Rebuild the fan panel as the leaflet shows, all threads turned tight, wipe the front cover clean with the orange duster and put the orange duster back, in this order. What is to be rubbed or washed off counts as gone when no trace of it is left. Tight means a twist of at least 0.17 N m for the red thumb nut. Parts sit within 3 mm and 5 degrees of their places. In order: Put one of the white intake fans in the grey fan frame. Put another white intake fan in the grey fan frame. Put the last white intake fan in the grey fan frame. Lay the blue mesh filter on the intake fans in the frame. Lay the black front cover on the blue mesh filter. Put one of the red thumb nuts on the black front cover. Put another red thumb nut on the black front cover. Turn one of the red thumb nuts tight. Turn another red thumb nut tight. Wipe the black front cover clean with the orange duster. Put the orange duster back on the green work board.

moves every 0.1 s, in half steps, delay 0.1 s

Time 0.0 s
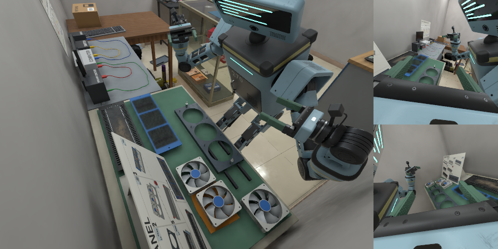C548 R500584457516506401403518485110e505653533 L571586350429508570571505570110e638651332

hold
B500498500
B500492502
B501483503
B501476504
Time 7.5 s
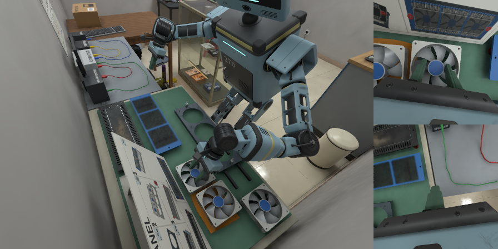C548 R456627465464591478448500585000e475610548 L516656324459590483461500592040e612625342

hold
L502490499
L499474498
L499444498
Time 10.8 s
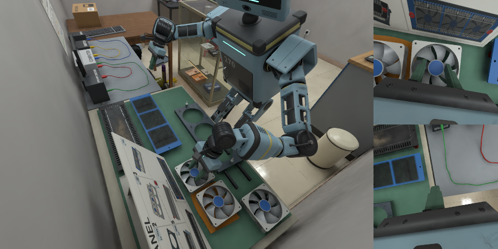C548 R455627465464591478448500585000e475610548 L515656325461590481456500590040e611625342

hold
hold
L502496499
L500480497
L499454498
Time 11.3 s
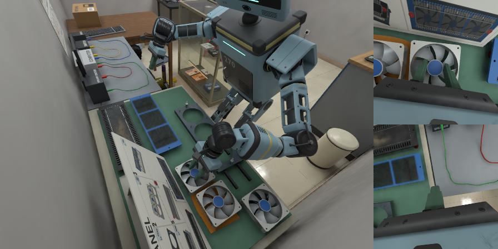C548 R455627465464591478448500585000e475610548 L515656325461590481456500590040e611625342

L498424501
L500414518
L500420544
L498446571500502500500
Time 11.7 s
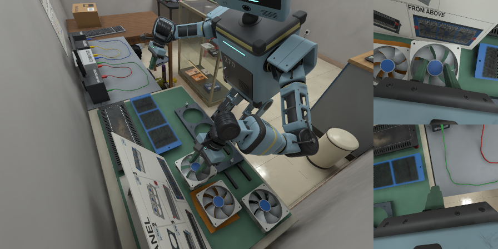C548 R455627465464591478448500585000e475610548 L515642326461590481456500590040e608621340

L498476589
L498494602503502500500
L499498604503504500500
L498498605e468508508
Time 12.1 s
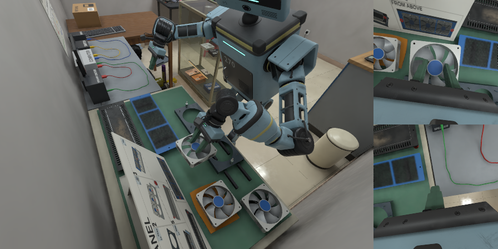C548 R455627465464591478448500585000e475610548 L515635345460590482457499590040e603621341

L498498605500502500500e464492503
L499500604501502502500e464480501
L499500604501504502500e459470500
L499500604e449462500
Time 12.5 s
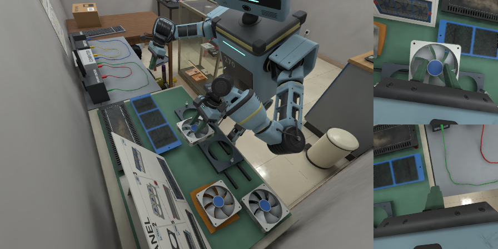C548 R455627465464591478448500585000e475610548 L515635368460590483459499591040e596620342

L499498604e440458505
L498500602503502500500e435456512
L499506604501504502500e430458518
L502516591e434470523
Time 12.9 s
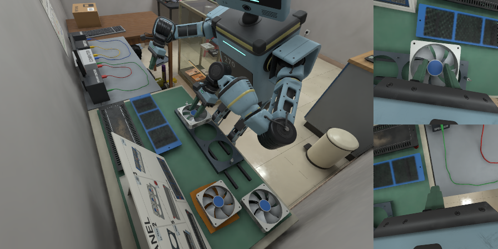C548 R455627465464591478448500585000e475610548 L515635390459590484460498592040e583611343

L500524570e449482523
L500522544e470494517
L500512518
hold
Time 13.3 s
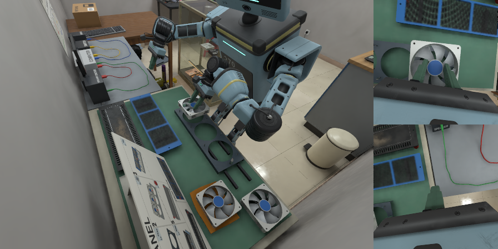C548 R455627465464591478448500585000e475610548 L515639406458590484461498592040e571607348

hold
L500498500
L500508500502502499500
L503526500500504497500
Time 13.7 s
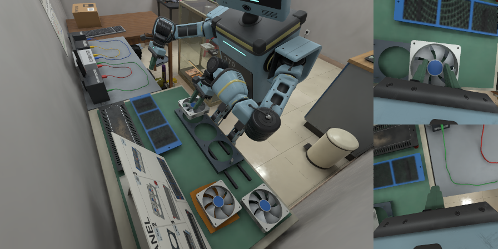C548 R455627465464591478448500585000e475610548 L515640407459590485461498592040e571607348

L504536499499502496500
L502534499
L500530500
L500526500500502500500
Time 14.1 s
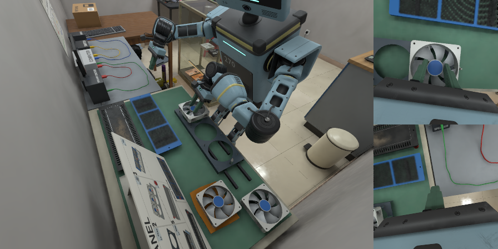C548 R455627465464591478448500585000e475610548 L515647407460591485462499593040e573611348

L500524500
L500524500
L500518500
hold
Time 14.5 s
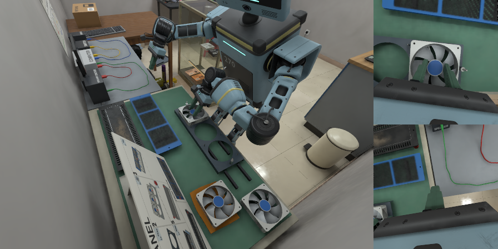C548 R455627465464591478448500585000e475610548 L515652407460591486463499593040e574614349

hold
L501508502500500497515
hold
L502508499
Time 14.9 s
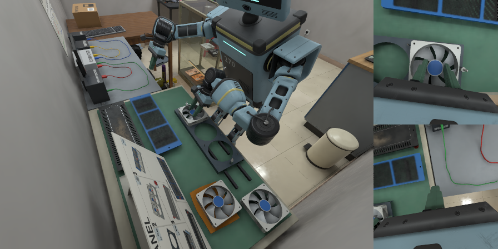C548 R455627465464591478448500585000e475610548 L515652407460591486463498593050e574614349

hold
L501504494500500500500
L501480494
L502454490
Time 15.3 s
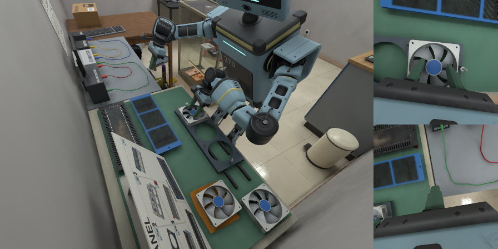C548 R455627465464591478448500585000e475610548 L515652407461591485463499593055e574613349

L507436471500498500500
L514438445500496500500e539456466
L520462420500494500500e568464457
L524488403500494500500
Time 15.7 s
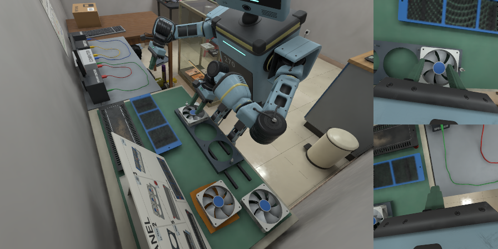C548 R455627465464591478448500585000e475610548 L517639398460590484461499592055e582605342

L528500398500494500500
L526500396500492500500
L525500397498492501500
L526502396498494501500
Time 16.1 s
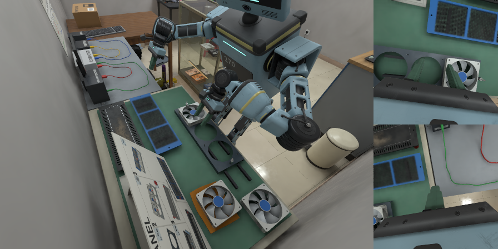C548 R455627465464591478448500585000e475610548 L522639378461590483457499590055e599603336

L526500396500494500500
L526500396500494500500
L528502398499494498500
L528500398497492500500e561478502
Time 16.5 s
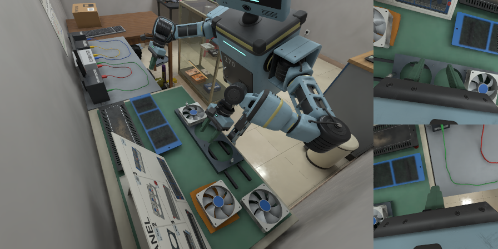C548 R455627465464591478448500585000e475610548 L528639356462590481453499588055e618600334

L526500399498492501500e552478504
L526500396498494501500
L526500396498494501500
L526500399500492500500
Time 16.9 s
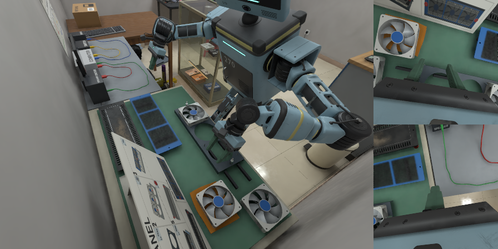C548 R455627465464591478448500585000e475610548 L534639333462590478448500586055e630596335

L527504400500494500500
L526506402498494501500
L521514418
L516520441
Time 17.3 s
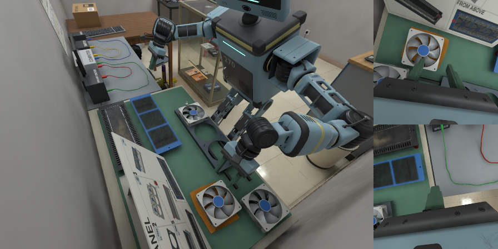C548 R455627465464591478448500585000e475610548 L540640308463590475444499583055e635595336

L508514468499498498500
L502504490
hold
hold
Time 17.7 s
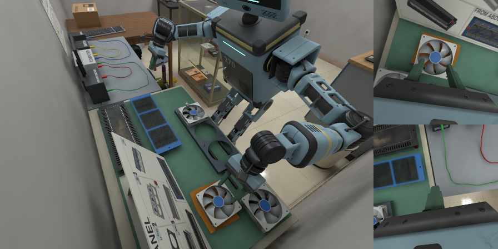C548 R455627465464591478448500585000e475610548 L542642302464590475443500582055e635595336

L487520493
L473538483
L472550481
L477550485
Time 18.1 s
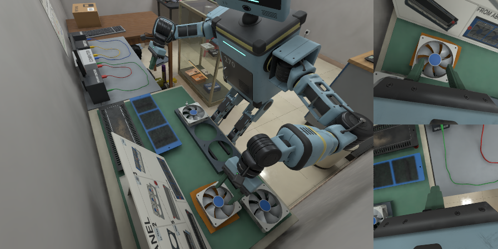C548 R455627465464591478448500585000e475610548 L538648300464590475443500582055e630598335

L488542492
L497530497e494502499
L500514500
hold
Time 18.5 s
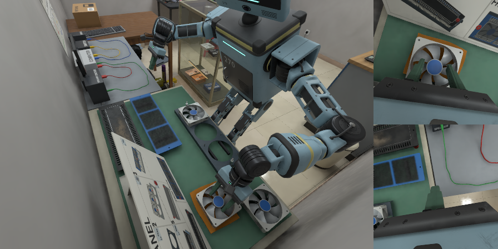C548 R455627465464591478448500585000e475610548 L536656298464590475443500582055e628600335

hold
hold
L500502500500500500460
L500502500500500500460
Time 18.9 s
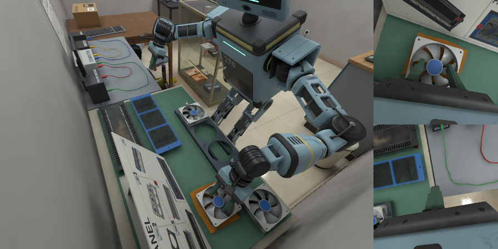C548 R455627465464591478448500585000e475610548 L536656298463590475443500582047e628600335

L502502499500500500460
L500502500500500500490
L498500501500500500490
L498488501500500500490
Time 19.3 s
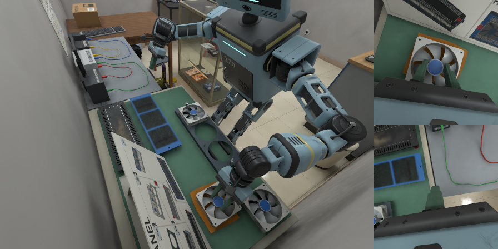C548 R455627465464591478448500585000e475610548 L536655298463589475443500582040e628600335

L498468501
L498438501
L499418508
L497422534
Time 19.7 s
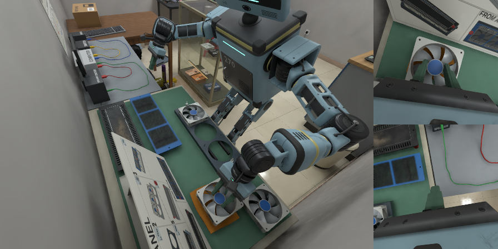C548 R455627465464591478448500585000e475610548 L536646298463589475443500582040e629598335

L495438561
L494464585
L493488599500502500500
L491500603
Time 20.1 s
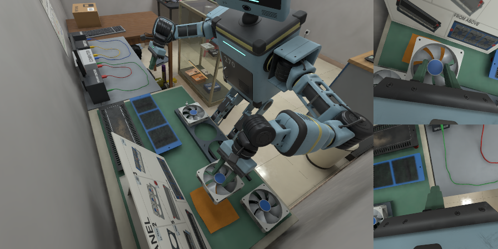C548 R455627465464591478448500585000e475610548 L534635316463589474443500582040e631595335

L491500603502502499500
L491500603e479500496
L491498603e473500496
L492498604500502500500e463506496
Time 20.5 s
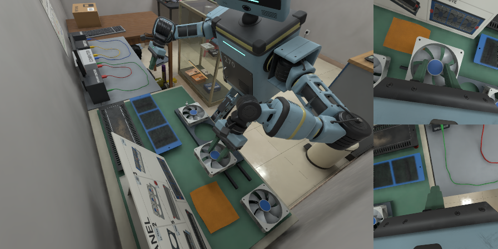C548 R455627465464591478448500585000e475610548 L533635336464590475444500583040e628596335

L492500602e453510497
L491502603502502499500e445512496
L491500603
L492504602500502500500
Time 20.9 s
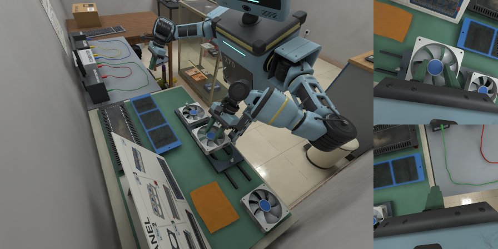C548 R455627465464591478448500585000e475610548 L531635359463590476445500583040e618597334

L493510599
L494522582
L496526558502502499500
L498518530
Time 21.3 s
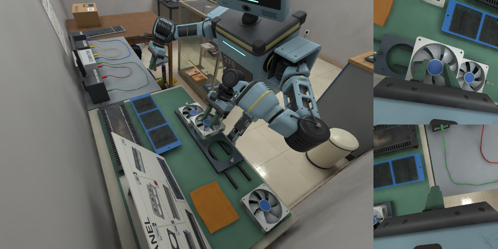C548 R455627465464591478448500585000e475610548 L530639379463590476446501584040e600603336

hold
L500500500
hold
L500502500
L502516499500498500500
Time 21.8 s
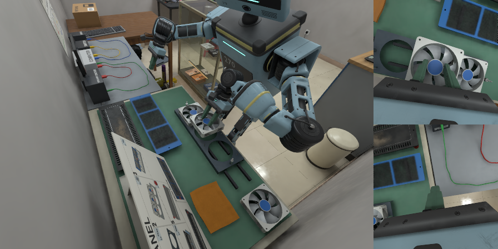C548 R455627465464591478448500585000e475610548 L530640380464590476446500584040e599604336

L505530496
L505534496498498501500e513510500
L504532499e508508501
L501528502
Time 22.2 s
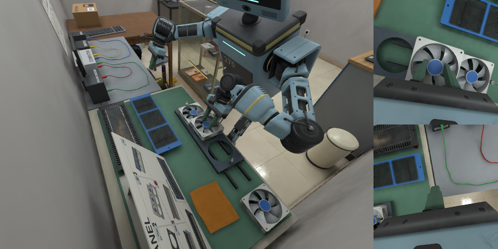C548 R455627465464591478448500585000e475610548 L530646380464590475445501583040e601606337

L500526500
L500522500
L500520500
L500512500
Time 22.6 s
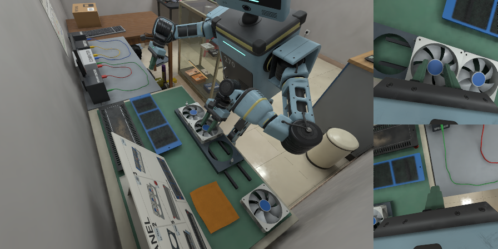C548 R455627465464591478448500585000e475610548 L530652380464590475445501583040e602609337

hold
hold
L500508500500500497515
hold
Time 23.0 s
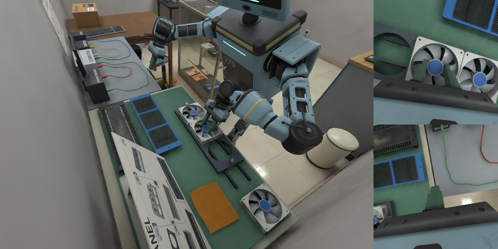C548 R456627465464591478448500585000e475610548 L530652380463590475445500583040e602609337

hold
hold
L498502504
L498480501
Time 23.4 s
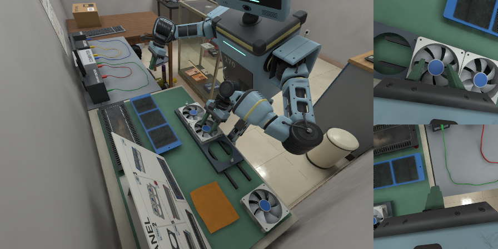C548 R456627465464591478448500585000e475610548 L531652380463590476445500583054e602609337

L502452496500500500500
L515436475
L532438451500496500500
L544462428500494500500
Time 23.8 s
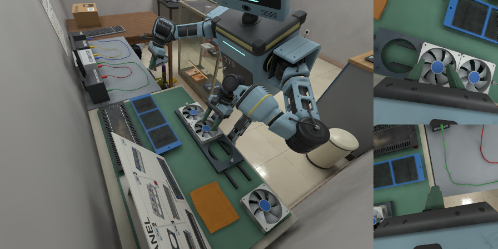C548 R455627465464591478448500585000e475610548 L534640374464590475444500583055e608602335

L553488416500494500500
L558500409502492499500
L558502409502492499500
L556500410500494500500
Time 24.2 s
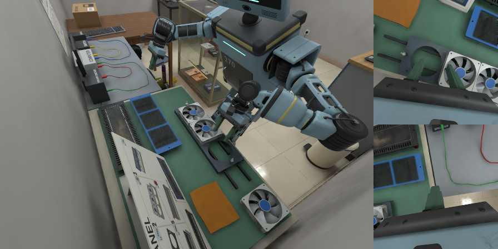C548 R455627465464591478448500585000e475610548 L546639355465590474439500580055e634595336

L556500410500494500500
L556502410499492498500
L558500409499492498500
L556500410500492500500
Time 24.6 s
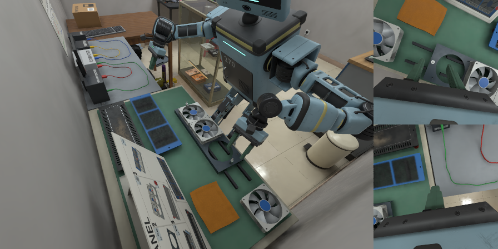C548 R455627465464591478448500585000e475610548 L557639338467590472436500577055e649589341

L556500410500492500500e552480530
L558502409500494500500e543490527
L556500410500494500500e535488523
L557502412500492500500e526484520
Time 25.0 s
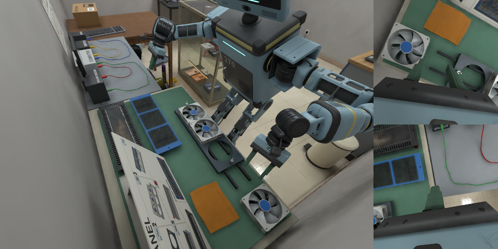C548 R455627465464591478448500585000e475610548 L569639318468590471432500573055e661585347

L555508416502492499500e516490513
L546512427e508496506
L534518447499498498500e505500503
L518514472
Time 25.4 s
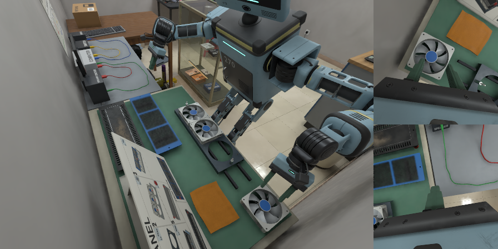C548 R455627465464591478448500585000e475610548 L580641301470591470429499570055e665582350

hold
hold
hold
L488516492
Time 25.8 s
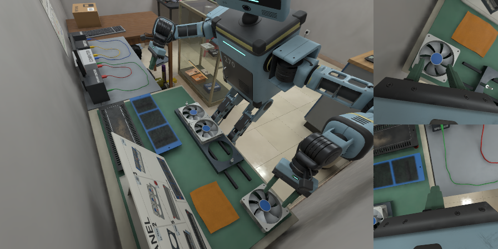C548 R455627465464591478448500585000e475610548 L581642299470591470429500570055e665583350

L476534486
L475548485500498500500
L481548487
L492538494
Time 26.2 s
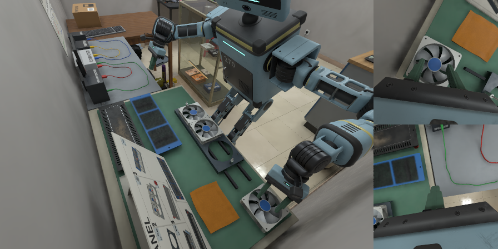C548 R455627465464591478448500585000e475610548 L577650296471591470428500569055e661585347

L497526500
L500514500
hold
hold
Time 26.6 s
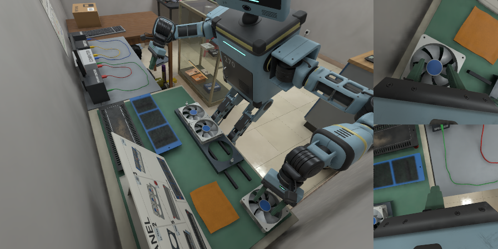C548 R455627465464591478448500585000e475610548 L576654295470590469428500569055e658586346

L500502500500500500460
L500502500500500500460
L500502500500500500460
L500502500500500500460
hold
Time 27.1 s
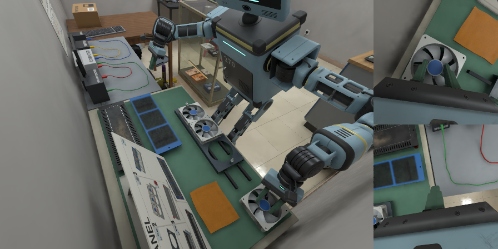C548 R455627465464591478448500585000e475610548 L576654295470590469428500569039e659586346

hold
L500494500
L500478500
L498448501
L497420505
L486416524
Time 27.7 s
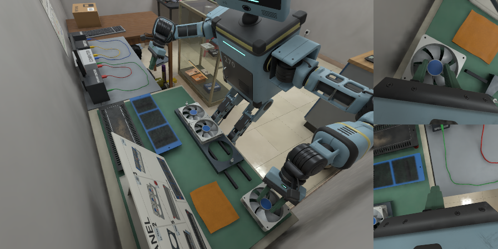C548 R455627465464591478448500585000e475610548 L576647295470590469428500569039e660584347

L469438556500502500500
L454464579
L447484590500502500500
L446496595
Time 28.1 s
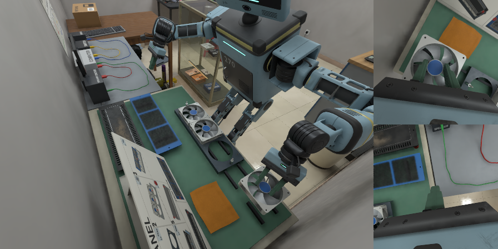C548 R455627465464591478448500585000e475610548 L570635306470590469429500570039e660584347

L448500594500502500500
L446500595
L446500595500502500500
L446502595
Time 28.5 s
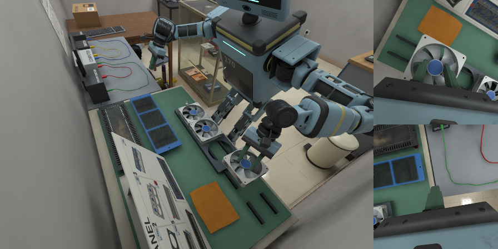C548 R455627465464591478448500585000e475610548 L559635327470590469429500571040e652588342

L447506597502504499500e418528472
L451514586e419524476
L462524567
L479526543500500500500
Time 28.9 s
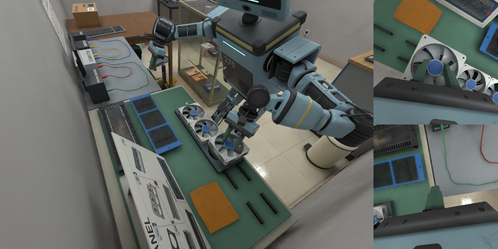C548 R455627465464591478448500585000e475610548 L547636348470590470431501572040e635594336

L491512518
L498502504
hold
hold
